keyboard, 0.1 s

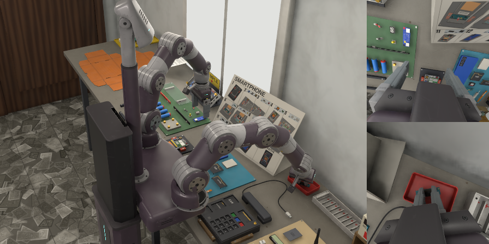R 502 1337 1477, 25 84 48, 89 0 -45, 19. L 83 1220 1835, 0 100 0, 47 0 -89, 94. Base. Camera 1354, 0 58 82, 100 0 0

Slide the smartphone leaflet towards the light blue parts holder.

R> r3
